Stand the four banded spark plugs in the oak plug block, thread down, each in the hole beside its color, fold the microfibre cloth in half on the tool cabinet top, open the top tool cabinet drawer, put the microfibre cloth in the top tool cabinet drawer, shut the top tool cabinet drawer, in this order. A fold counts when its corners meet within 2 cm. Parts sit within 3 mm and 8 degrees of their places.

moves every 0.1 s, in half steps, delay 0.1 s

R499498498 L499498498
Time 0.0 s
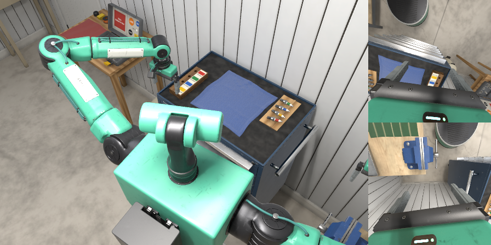C552 R641746367500600501418500557110e634706275 L467741489500600500418500557110e381665459

B501503499
B504511497
B508521495
B512532492
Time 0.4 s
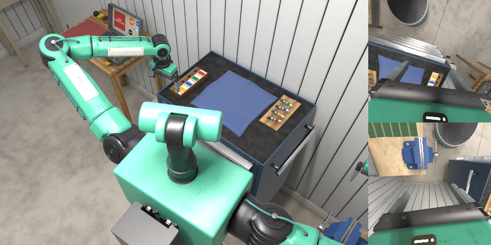C552 R641746368500600501418499558110e632706276 L467740491500600500418500557110e380665461

B516542489
B520550487
B522556486
B524560485
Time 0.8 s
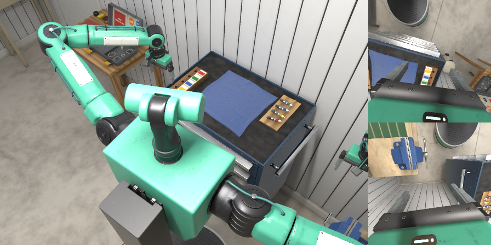C552 R630746380500600501420500560110e621706287 L460741509500600500420500560110e374665479

B525563484
B525563484
B524562484
B524560484
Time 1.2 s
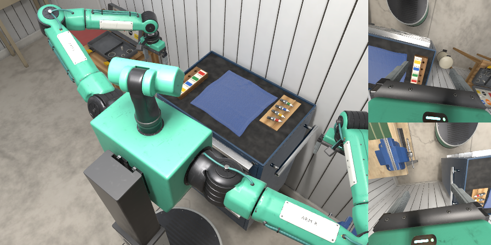C552 R616746397500600500423500564110e603706303 L452741533500600500423500563110e365665507

L497498497 B522555486
B518548488
B514538490
B511529492
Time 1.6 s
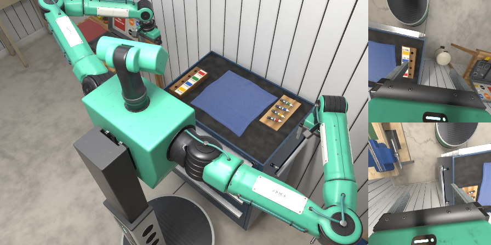C552 R605746412500600500426500567110e588706319 L446741555500600500425500566110e358665532

B508519495
hold
hold
hold
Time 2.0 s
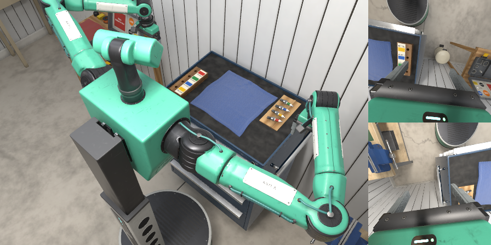C552 R602746416500600500427500568110e582706325 L445741561500600500426500567110e356665542

hold
hold
hold
hold
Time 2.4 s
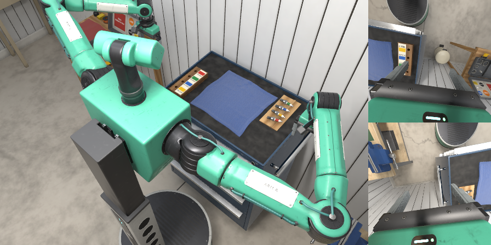C552 R602746415500600501427500568110e582706325 L446741560500600500426500567110e356665542

hold
hold
hold
L497498500
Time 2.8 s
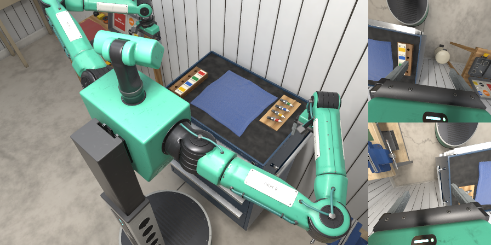C552 R602746416500600500427500568110e582706325 L446741560500600500426500567110e356665542

L498498504502502499500
L499498508505504496500
L499496511508504494500e493500495
L497494515509506492500e491498492
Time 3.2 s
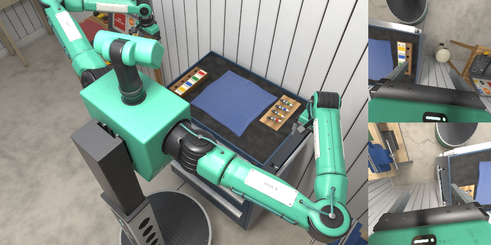C552 R602746416500600500427500568110e582706325 L446741561502600502427500569110e356665542

L498492520512508493500e489500493
L500490526515510490500e485502491
L500488528518512488500e483504488
L501484533520516486500e479506487
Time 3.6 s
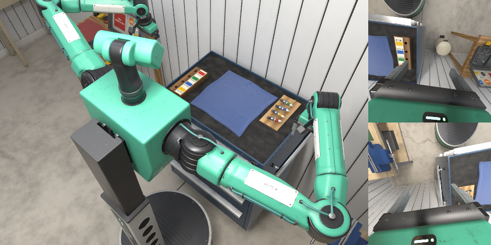C552 R602746416500600501427500568110e582706325 L446739566509599511432498573110e353666540

L502482534523518487500e476508486
L504480536525518487500e476510486
L505476535528520487500e476512486
L508472538531524485500e472516484
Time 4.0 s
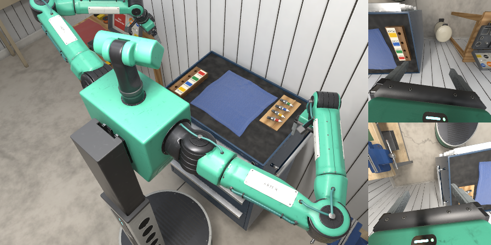C552 R602746416500600500427500568110e582706325 L447735574520594526441491580110e347668537

L510468538534526485500e473520486
L511462535537526485500e472522484
L515458531540528485500e473526486
L518452529543532486500e473530486
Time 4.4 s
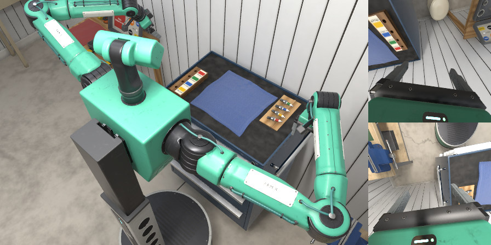C552 R602746416500600500427500568110e582706325 L450728582537583543455475586110e341673534

L523450525544534487500e475534489
L526444520548534486500e477538491
L531436516551534484500e478540492
L537428511554536484500e483546498
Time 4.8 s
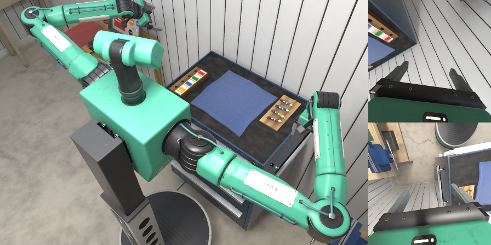C552 R602746416500600500427500568110e582706325 L455718587556561556473450582110e336680531

L541422505559536483500e488546502
L544416497562536480500e492554506
L545410486563538479500e494554508
L547408472566542479500e503554513
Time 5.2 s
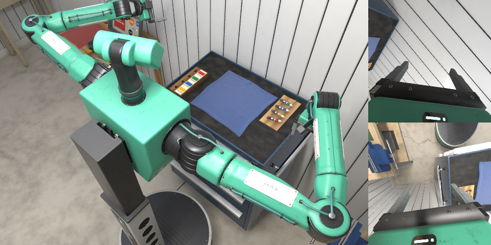C552 R602746416500600500427500568110e582706325 L464701588577528557484422560110e333688530

L547412456569544480500e507554518
L544422440570546481500e516550523
L544434425571548483500
L542450409574548486500
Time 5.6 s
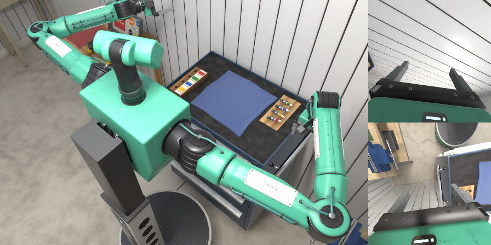C552 R602746416500600500427500568110e582706325 L474684578594493534486403519110e334698533

L537468400573548492500
L532486394574550496500
L526508390575550500500
L520528393573550504500
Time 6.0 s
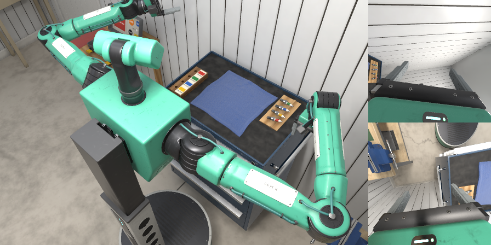C552 R602746416500600500427500568110e582706325 L483678557598481491479406472110e339707539

L513546399573550507500e541506534
L508560408571548511500e537480532
L500572418574548514500e541480531
L494584433575548519500e545486533
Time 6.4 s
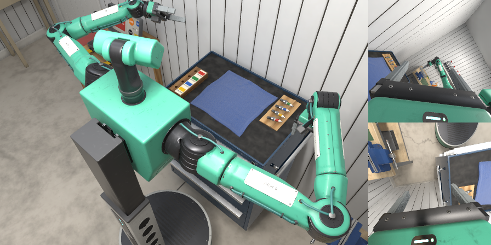C552 R602746416500600500427500568110e582706325 L486687540591497458470425441110e347709545

L489588455570544523500e544484531
L481586474566540524500e543478530
L475582492563538526500e542480525
Re504498502 L471574508560534529500e539476522
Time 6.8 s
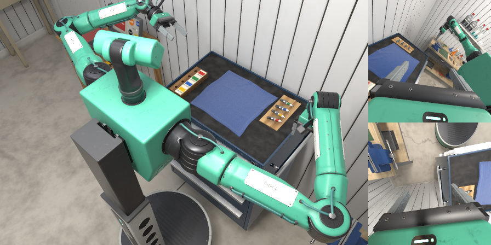C552 R602746416500600500427500568110e582706325 L484707529568542440454460420110e355705551

L467568522558530530500e539472519
L465560534554528531500e534466516
L465548542551524531500e533468515
L464534548547520529500e530468511
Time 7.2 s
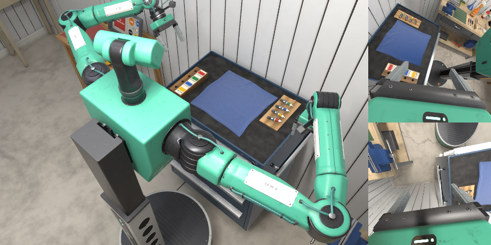C552 R602746415500600500427500568110e582706325 L477722535543577453443482420110e362700555

L464524548544516528500e526470510
L464516548538514528500e525470508
L467508548534512526500e524470507
L468502547532510523500e522474505
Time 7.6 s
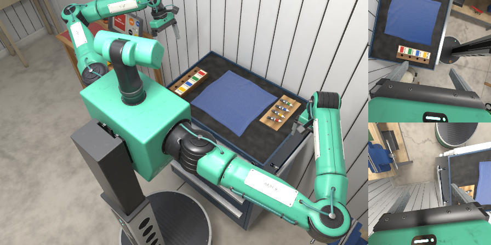C552 R602746416500600500427500568110e582706325 L471726544523593473437493423110e367694556

L472498541528506521500e517480504
L475494533522504518500e515482503
L479492528520504515500e513484503
L481494521516502513500e510488502
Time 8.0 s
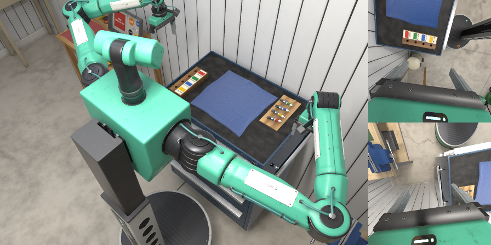C552 R602746416500600500427500568110e582706325 L465726554506600493433499426110e370689557

L486494514510502510500e508486501
L492496509507502505500e506492501
L495496504
hold
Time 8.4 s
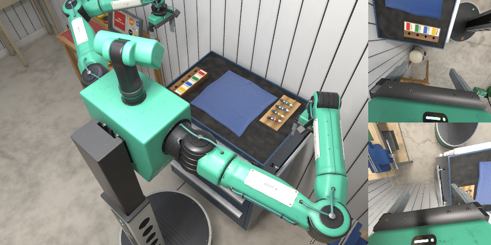C552 R602746415500600500427500568110e582706325 L463725557500600500432500427110e371686557

hold
hold
hold
L496498498
L495498497
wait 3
R498500504500508500460
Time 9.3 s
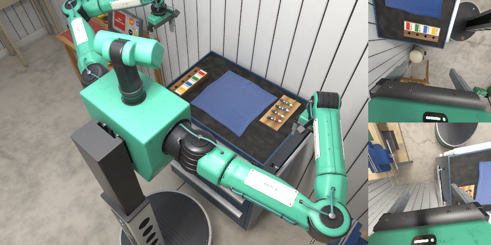C552 R602746416500600500427500568110e582706325 L462725557500600500432500427110e370687557

R498504510501518502460
R497508515501532504460
R496512524501546504460
R496514529501558504464
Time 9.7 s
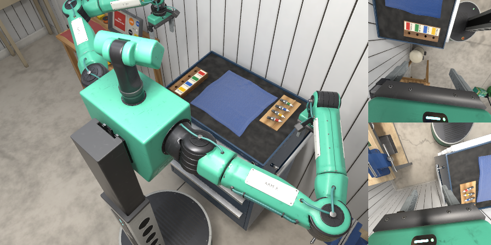C552 R602747418499600501436498577058e583706326 L463725557500600500432500427110e370687557

R495518535501566507500
R496518537501570507500
R496518537499570508500
R495518535498570507500
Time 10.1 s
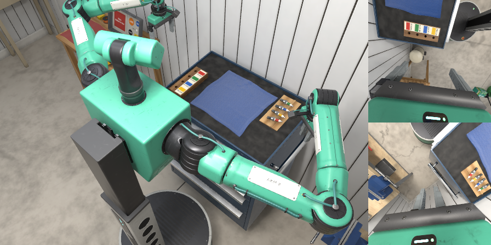C552 R602751425495600503477496597022e586709332 L463725557500600500432500427110e370687557

R495520535496570508500
R496520537496570508500
R496520537496570508500
R496520537496572508500e513510531
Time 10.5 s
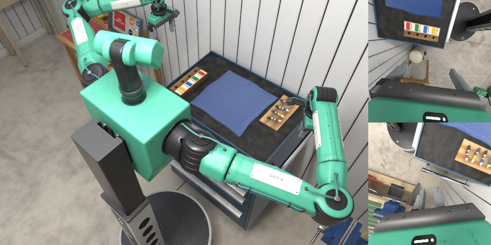C552 R601755433490599504528499596022e590711339 L463725557500600500432500427110e370687557

R495520538495570509500e513508531
R496520537493570511500e514508535
R495520535493570511500
R496520537493570511500
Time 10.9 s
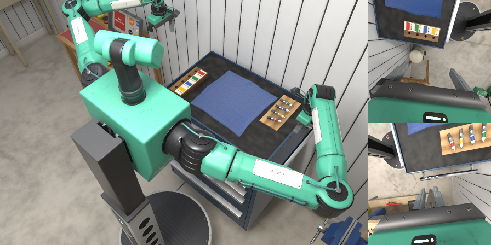C552 R601760441485599506572506570022e592713345 L462725557500600500432500427110e370686557

R495520535490568510500
R495522535490568510500
R496522537490568510500
R496522537489570512500
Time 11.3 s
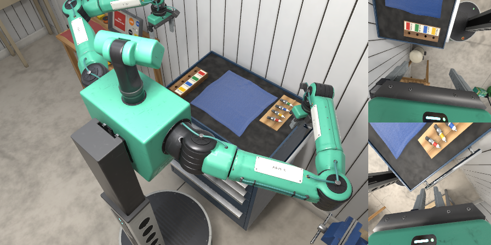C552 R600765449481598509595516526022e594716352 L463725557500600500432500427110e370687557

R496522537487570513500 L499498498
R496522537487570513500
R496522537487568513500e506510536
R495522535486568514500e506506536
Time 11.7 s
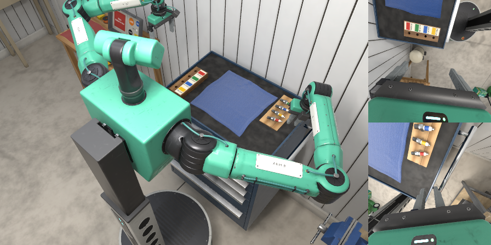C552 R600770457476597511593526475022e595719359 L463725557500600500432500427110e370687557

R496522537486568514500e505512537
R496524537483568514500e503518539
R496524537483566514500e503514539
R496524537481566515500
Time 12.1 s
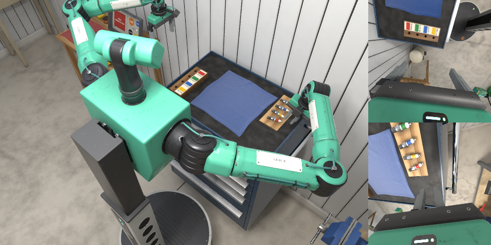C552 R599775465472595513566529431022e596722366 L463725557500600500432500427110e370686557

R498524535481566515500
R495524535481566515500
R495524535481568515500
R495524535480566517500
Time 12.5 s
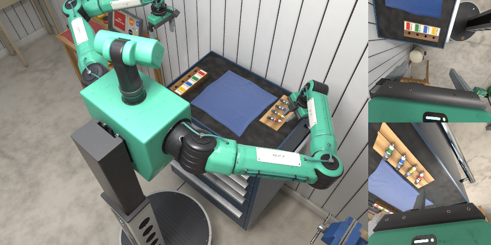C552 R599781473467593515523523405022e597724373 L463725557500600500432500427110e370686557

R498526535478564518500
R498522533480558517500
R497518528482550512500
R497512518486536509500
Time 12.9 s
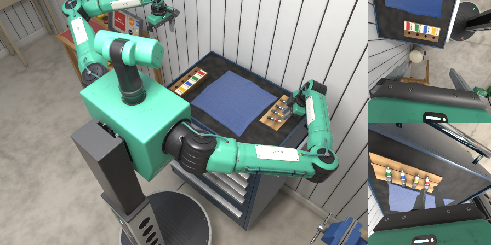C552 R599786481463591517476508403022e596728380 L463725557500600500432500427110e370686557

R498508510494522505500
R500502503497512503500
hold
hold
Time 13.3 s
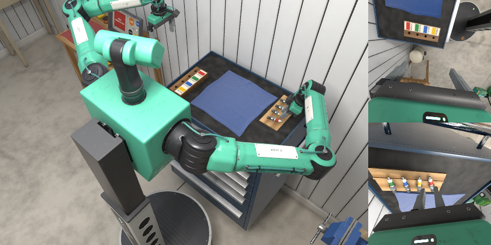C552 R598788484462591518457500410022e596729383 L462725557500600500432500427110e370686557

hold
hold
hold
R497496497
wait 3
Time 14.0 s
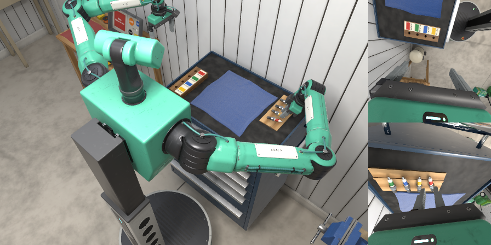C552 R598788484462591518457500410022e596729383 L463725557500600500432500427110e370686557

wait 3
R492508499
R487518500
R482530500
R479538499
R483538501502502499500
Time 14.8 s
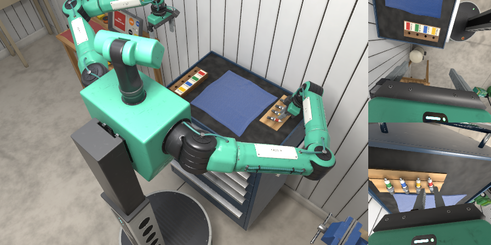C552 R596791484462591518457500410022e596730383 L463725557500600500432500427110e370686557

R492532499
R497522497
R499514498
R499504498
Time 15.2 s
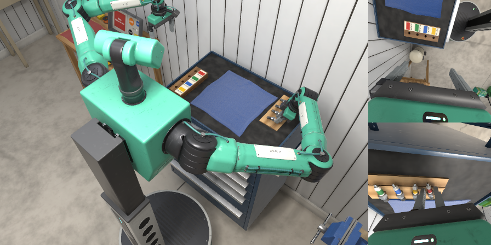C552 R594799484462591518457500410022e595733383 L463725557500600500432500427110e370686557

R499500498
R500498497500500500478
hold
R499498498
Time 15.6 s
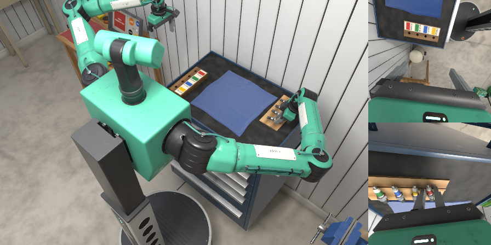C552 R594800484462591518457500410021e595734383 L463725557500600500432500427110e370686557

hold
hold
hold
R499490498
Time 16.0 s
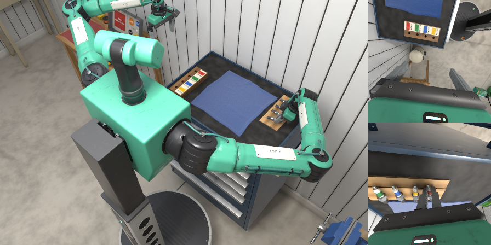C552 R594800484462591518457500410011e595734383 L463725557500600500432500427110e370686557

R499478498
R494464502503496500500
R486454509506490501500
R472454523513478500500
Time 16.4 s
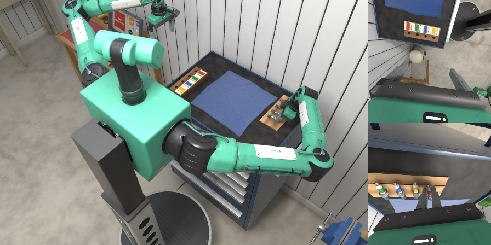C552 R594796485462591519457501410011e595732383 L463725557500600500432500427110e370686557

R456458538521466501500
R442468553528454500500
R431476561536446499500
R425484567540442498500
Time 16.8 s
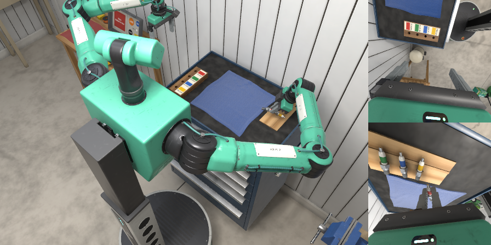C552 R588788491458588521475511404011e595732387 L462725557500600500432500427110e370686557

R424484568544444497500
R425484567543446496500
R422484566545446494500
R424484568546446493500
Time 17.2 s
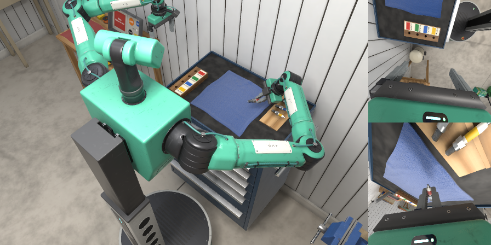C552 R572785505450582527515539409011e592737397 L463725557500600500432500427110e370686557

R425486567549446493500
R428486567551450492500
R425486567551450492500
R425486567552452491500
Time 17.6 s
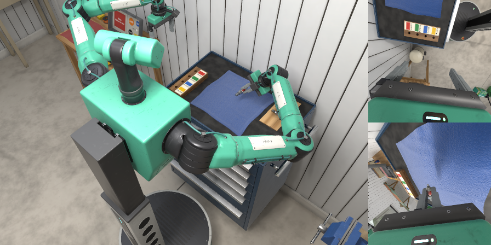C552 R554782521441574533551565445011e587743409 L462725557500600500432500427110e370686557

R424486565552454488500
R427486565554456487500
R427488565557456487500
R427490565557458487500
